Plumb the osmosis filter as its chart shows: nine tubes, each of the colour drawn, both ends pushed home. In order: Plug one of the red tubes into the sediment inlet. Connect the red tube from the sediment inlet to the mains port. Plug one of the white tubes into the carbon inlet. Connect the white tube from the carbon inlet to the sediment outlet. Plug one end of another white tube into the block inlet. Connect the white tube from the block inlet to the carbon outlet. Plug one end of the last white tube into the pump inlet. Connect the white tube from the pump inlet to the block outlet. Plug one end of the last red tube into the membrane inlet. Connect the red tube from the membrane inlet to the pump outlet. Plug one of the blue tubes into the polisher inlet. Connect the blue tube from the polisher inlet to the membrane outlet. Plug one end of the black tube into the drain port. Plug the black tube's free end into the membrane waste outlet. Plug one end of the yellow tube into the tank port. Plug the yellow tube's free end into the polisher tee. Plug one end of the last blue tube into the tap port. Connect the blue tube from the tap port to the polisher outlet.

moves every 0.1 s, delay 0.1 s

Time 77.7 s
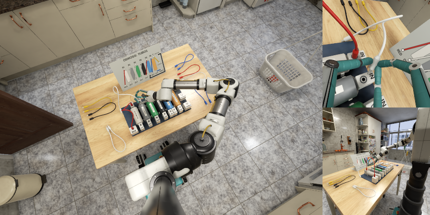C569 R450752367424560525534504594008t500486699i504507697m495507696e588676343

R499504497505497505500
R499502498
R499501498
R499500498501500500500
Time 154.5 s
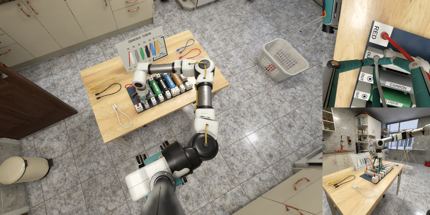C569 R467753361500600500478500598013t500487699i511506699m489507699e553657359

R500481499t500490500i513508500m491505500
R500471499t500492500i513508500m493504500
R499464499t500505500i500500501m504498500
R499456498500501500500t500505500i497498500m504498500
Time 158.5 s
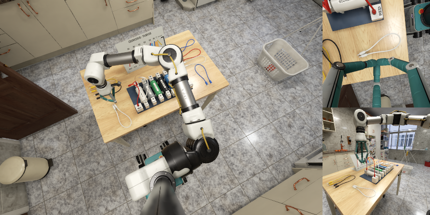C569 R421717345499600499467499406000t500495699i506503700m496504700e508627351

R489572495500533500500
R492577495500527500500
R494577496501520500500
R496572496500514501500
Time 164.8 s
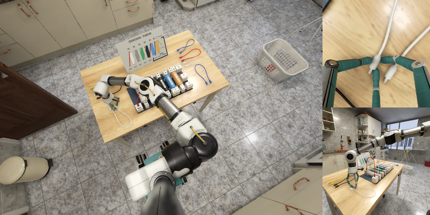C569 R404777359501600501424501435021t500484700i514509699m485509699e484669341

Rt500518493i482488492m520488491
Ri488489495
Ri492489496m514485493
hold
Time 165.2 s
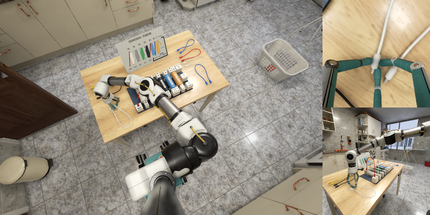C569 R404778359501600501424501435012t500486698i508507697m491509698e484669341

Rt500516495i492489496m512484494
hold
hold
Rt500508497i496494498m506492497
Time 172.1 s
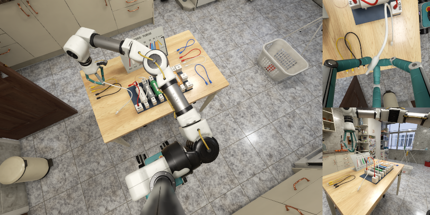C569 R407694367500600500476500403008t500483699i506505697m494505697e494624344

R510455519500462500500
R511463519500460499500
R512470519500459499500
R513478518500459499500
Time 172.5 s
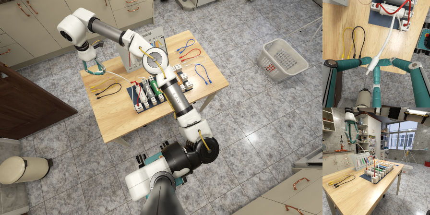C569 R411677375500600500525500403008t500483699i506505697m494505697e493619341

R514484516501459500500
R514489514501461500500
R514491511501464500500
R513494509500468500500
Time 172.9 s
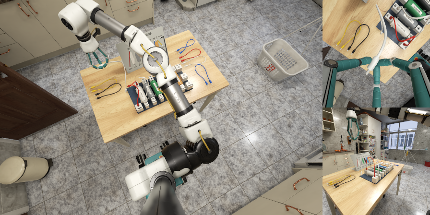C569 R415672380500600500562500421008t500483699i506505697m494505697e494618342

R511496507500472500500
R509498505500477500500
R507499503501481500500
R506499502501486500500
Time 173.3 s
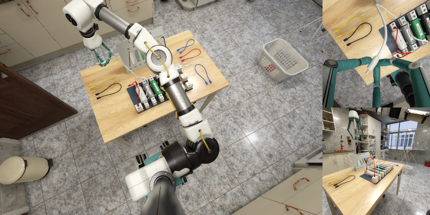C569 R419671383500600500585500447008t500483699i506505697m494505697e497618343

R504498500500490500500
R502498499
hold
hold
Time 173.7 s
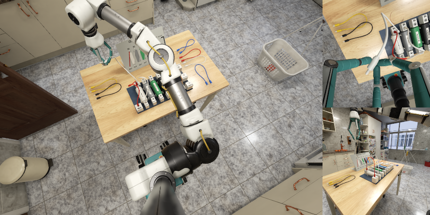C569 R421671384500600500591500459008t500483699i506505697m494505697e499618344

hold
R500499498
hold
hold
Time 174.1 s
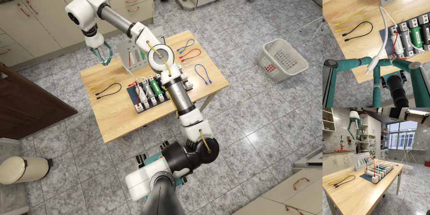C569 R421671384500600500591500459008t500483699i506505697m494505697e499618344

hold
R500499497
hold
hold
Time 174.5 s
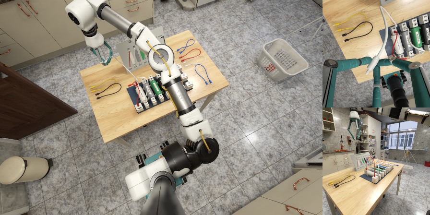C569 R421671384500600500591500459008t500483699i506505697m494505697e499618344

R500499498
hold
hold
B504495500
B510486500
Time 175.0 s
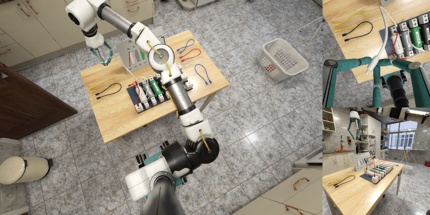C569 R421671384500600500591500459008t500483699i506505697m494505697e499618344

B518474500
R505500503500500500500 B525464501
B530456501
B534451501
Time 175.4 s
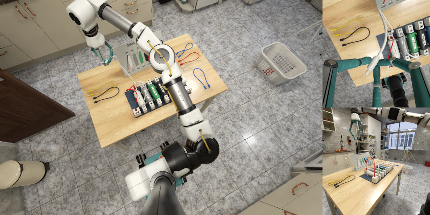C569 R423671386500600500591500459008t500483699i506505697m494505697e504618347

B537448500
B538447500
B537448501
B535452501
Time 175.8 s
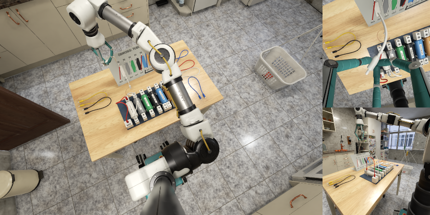C569 R422671385500600500591500459008t500483699i506505697m494505697e499618341

B531457500
B525464500
B519473501
B512483500
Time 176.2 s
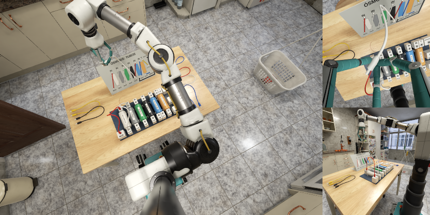C569 R420671383500600500591500459008t500483699i506505697m494505697e496618341

hold
hold
hold
hold
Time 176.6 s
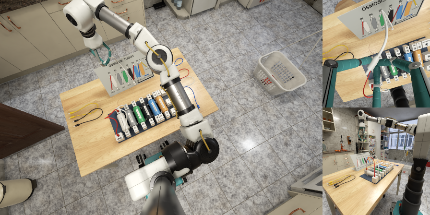C569 R419671383500600500591500459008t500483699i506505697m494505697e495618342

hold
hold
hold
hold
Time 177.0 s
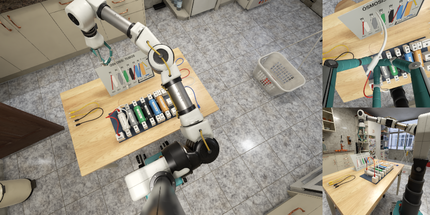C569 R421671384500600500591500459008t500483699i506505697m494505697e499618344

hold
hold
hold
R500499498
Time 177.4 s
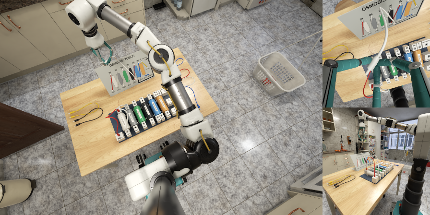C569 R421671384500600500591500459008t500483699i506505697m494505697e499618344

R501499498500499500500
R503499499500493500500
R507499499500485500500
R510499499501479500500
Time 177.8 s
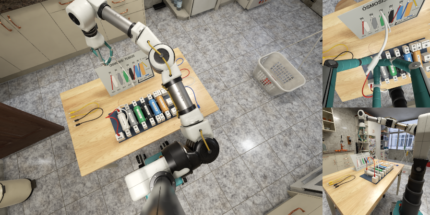C569 R422671384500600500593500463008t500483699i506505697m494505697e499618344

R512499498501475500500
R514499497500471500500
R516500497500468500500
R519501496500464500500
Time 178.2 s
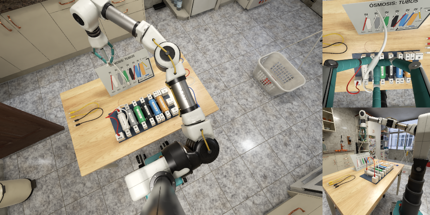C569 R426671384500600500600500492008t500483699i506505697m494505697e504617346

R521502495500461500500
R523502492500459500500
R523502491500458500500
R523503489500458499500
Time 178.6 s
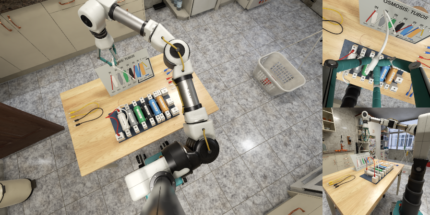C569 R433672383499600500593500536008t500483699i506505697m494505697e513618350

R523503488500458499500
R522504486500458500500
R522505486500459500500
R521507486499461500500
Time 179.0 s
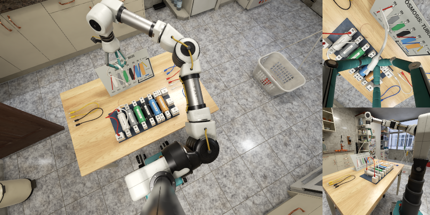C569 R441674379500600500565500576008t500483699i506505697m494505697e523619352

R519511486499464500500e523508506
R515517487499469500500e521509505
R513523488500473500500
R510530489500478500500
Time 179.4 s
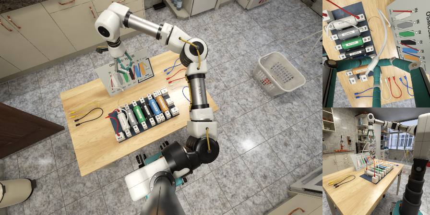C569 R447678375499600500530500595008t500483699i506505697m494505697e531621354

R508536490500483500500
R504542491500488500500
R502548491500492500500
R499553491
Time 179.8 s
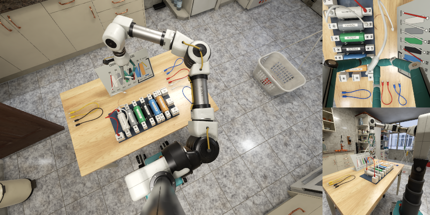C569 R449693372500600500510500600008t500483699i506505697m494505697e537628357

R497558491500498500500
R495560489
R495560488
R494560486e498526503
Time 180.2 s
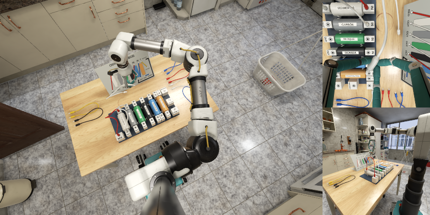C569 R448713369500600500508500600008t500483699i506505697m494505697e536638359

R494559485500500501500
R493556484501501504500
R494552484502501506500
R496545487503502510500
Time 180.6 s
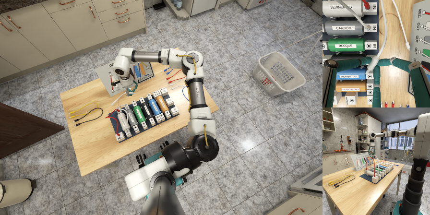C569 R446731365498600500508500600008t500483699i506505697m494505697e535645359

R497539488504503513500
R499533490504504517500
R499527491505505520500
R501521493505505524500
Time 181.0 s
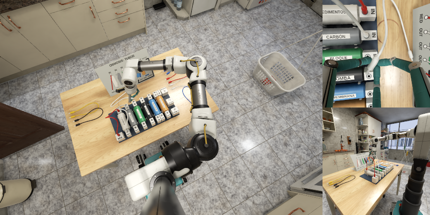C569 R444744362483598505512497599008t500483699i506505697m494505697e542653360

R501515494506506527500
R502512495506506529500
R502509496506506530500
R501509496505506530500
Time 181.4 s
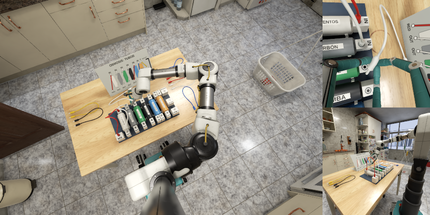C569 R443749362455588514520495598008t500483699i506505697m494505697e558660358

R501509496505505528500
R500509496504504525500
R500507496503503522500
R500507497503503518500
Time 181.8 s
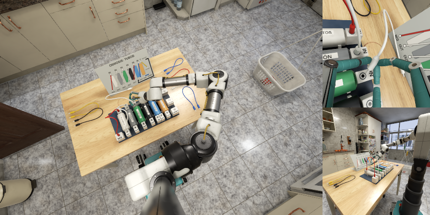C569 R441751362431569521527498596008t500483699i506505697m494505697e573670351

R500507497502502514500
R500506498502502510500
R500504498501501507500
R500502498501501504500
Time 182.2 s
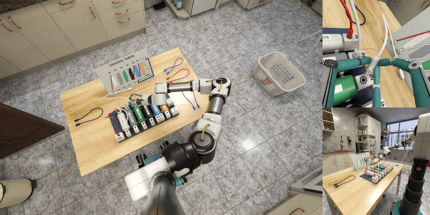C569 R440753361421556524530500596008t500483699i506505697m494505697e581681345

hold
R500500498501500501500
R499499499
hold
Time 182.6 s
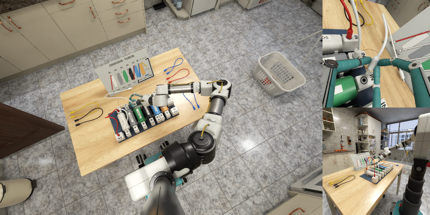C569 R440753361420554525530500595008t500483699i506505697m494505697e582682344

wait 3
R500499499
hold
hold
R505503497504499505500t500526490i493482494m503485496
R511508495507499510500t500527489m504484496
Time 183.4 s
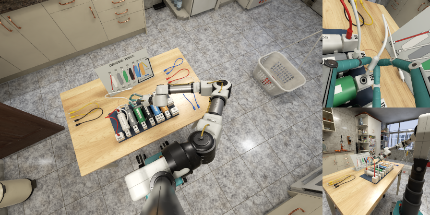C569 R440753362420554525530500595008t500483699i506505697m494505697e582682344

R513512495508499510500t500528489i493481494m503484496e526531471
R510511497506499507500e518527476
R504509500i494481494m502483496
R500508500
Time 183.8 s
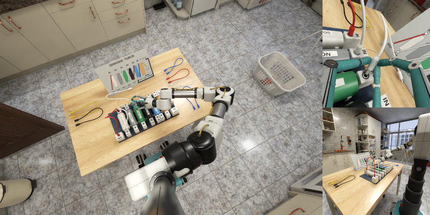C569 R443756361414544528529495596008t500483699i506505697m495505697e588691336

R499505499
R501503498e503504495
R504500499500501498500e504499497
R507500498499501496500e505493500
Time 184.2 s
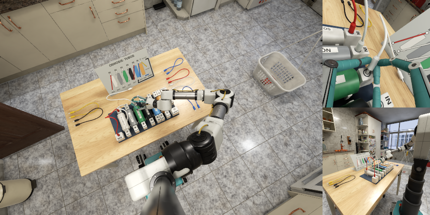C569 R443758361414543528528495596008t500483699i506505697m495504697e588693335

R509499498498501494500e505490502
R510499498498500494500e506490501
R510501498
R509502498499500496500
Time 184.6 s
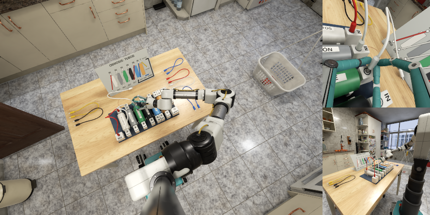C569 R446757361416548527529495596008t500483699i506505697m495504697e590691335

hold
hold
hold
hold
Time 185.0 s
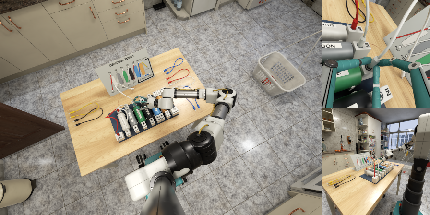C569 R447758361417550527529496596008t500483699i506505697m494504697e591690335

hold
hold
hold
hold
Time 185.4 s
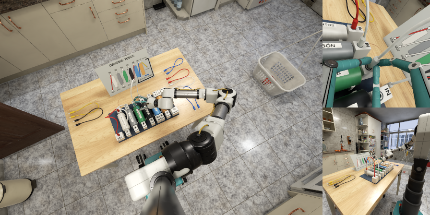C569 R447758361417550527529496596008t500483699i506505697m494504697e591690336

hold
hold
hold
R500501498503500498500
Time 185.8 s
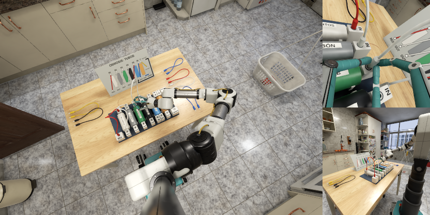C569 R447758361417550527529496596008t500483699i506505697m494504697e591690336

R500501497506500497500
R501502497507500497500e503511492
R501504498506500498500
R501507498
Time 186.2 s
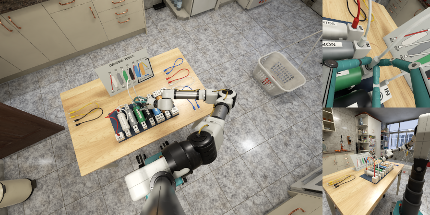C569 R447758360418550529528491596008t500483699i506505698m494504697e591692334

R501509499e502510492
R501509500
hold
hold
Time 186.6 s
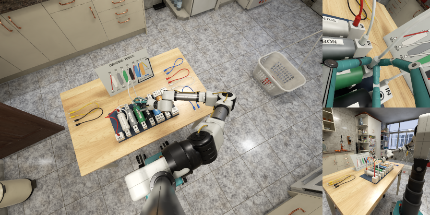C569 R447759360418549530528488595009t500483699i507505698m494504697e591695332

hold
R501502500t500540481i486476489m510481493
R501499500t500536483i482478487m517485490
Rt500512496i494492497m505493497
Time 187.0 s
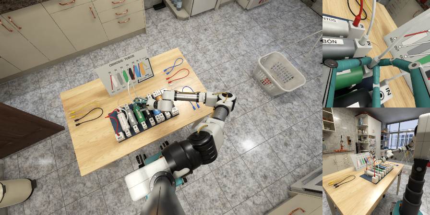C569 R447759360418549530528488595008t500484699i506506698m494504697e591696332

Rt500498501i501499500m500499500
Rt500497501i503499500m498499500
Rt500497501i503500500m498501500
R500499499t500498500i503500500m497501500
